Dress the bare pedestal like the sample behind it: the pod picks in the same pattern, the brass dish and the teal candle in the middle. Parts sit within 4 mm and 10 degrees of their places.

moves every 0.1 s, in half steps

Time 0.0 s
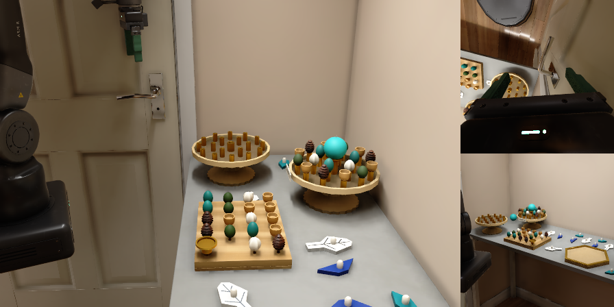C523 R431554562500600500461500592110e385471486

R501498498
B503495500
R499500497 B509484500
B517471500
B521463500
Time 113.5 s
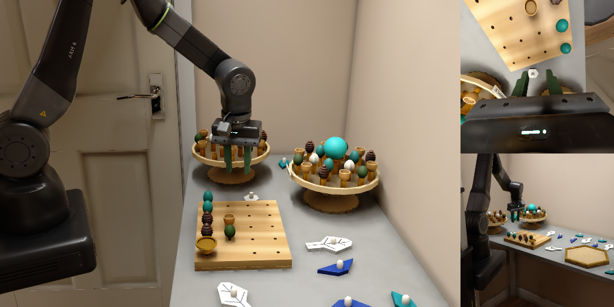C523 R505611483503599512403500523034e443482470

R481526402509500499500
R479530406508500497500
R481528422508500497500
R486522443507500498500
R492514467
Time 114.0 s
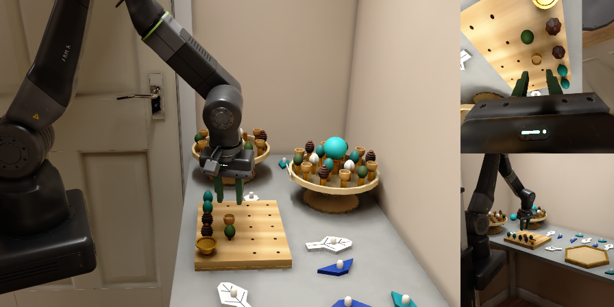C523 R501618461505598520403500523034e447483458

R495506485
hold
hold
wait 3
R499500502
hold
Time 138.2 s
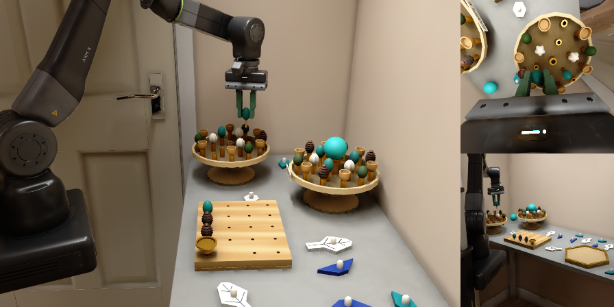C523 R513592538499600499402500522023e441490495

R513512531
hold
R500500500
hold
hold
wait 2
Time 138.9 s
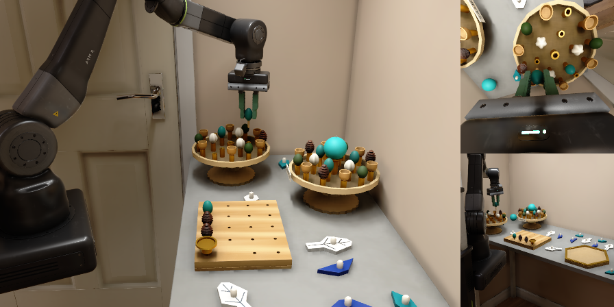C523 R514593541500600500403500522023e443493498

R498498495
hold
hold
hold
R498524499
R498548499
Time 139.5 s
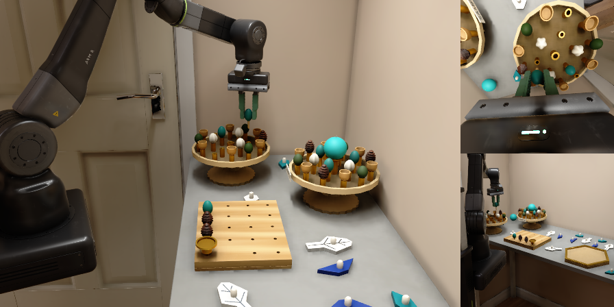C523 R514595541500600500403500522023e444493499

R498552499
R499538497
R499534497
R499532497
R498528499
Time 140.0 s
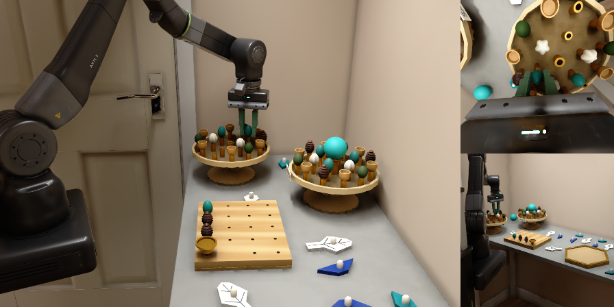C523 R514606541500600500402500522024e447497502

R499524497
R499514497
hold
hold
R498498499500500500510
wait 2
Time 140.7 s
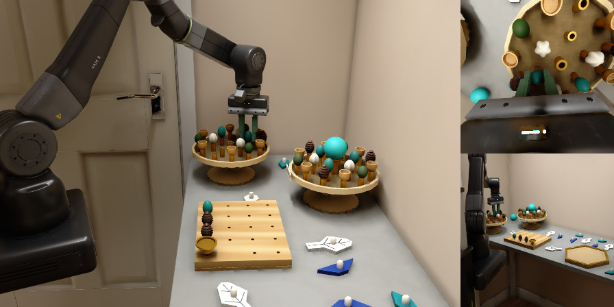C523 R514610541500600500402500522023e448499503

R499498497
hold
hold
R499488497
R499468497
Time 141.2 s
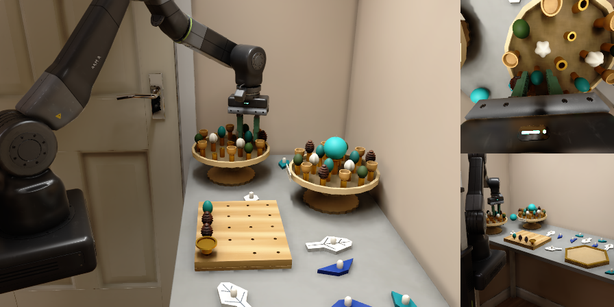C523 R514610541500600500402500522033e448498502

R496450490
R490438477
R480444451
R473464422
R465488404
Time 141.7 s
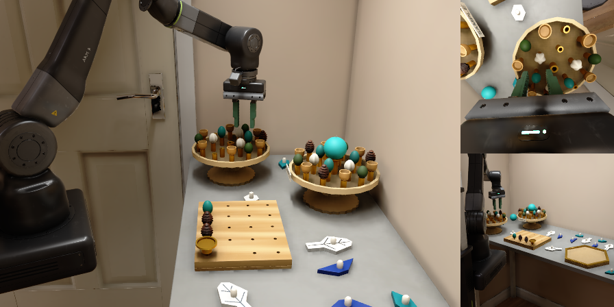C523 R510597531500600500402500522033e441489493

R462508399
R462522399
R464528400
R464532402
R464538402
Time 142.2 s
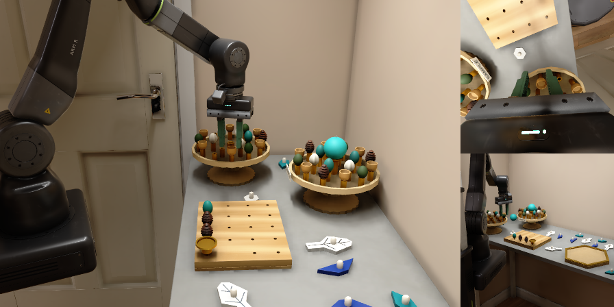C523 R501602507500600500402500522033e436482481

R463540404
R463542404
R464542406
R467544410
R471538422
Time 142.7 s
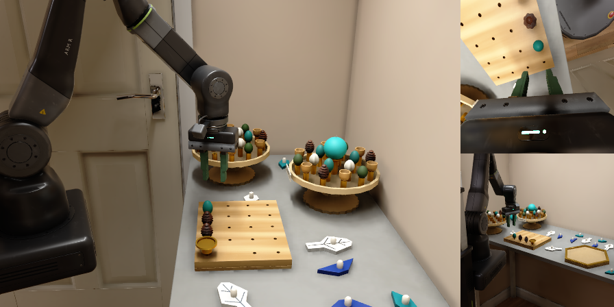C523 R491615479500600500402500522033e438480473

R478528442
R486516464
R493506484
hold
R497500501
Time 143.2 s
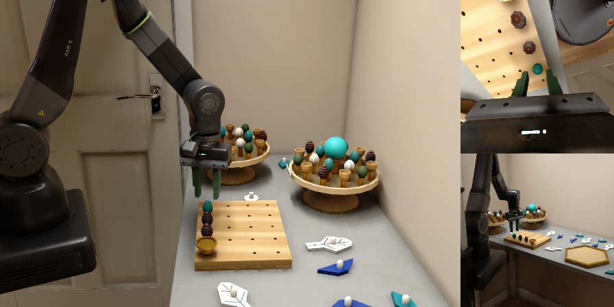C523 R487619471500600500402500522033e440481470

hold
R498512499
R500536500
R500548500
R499544502
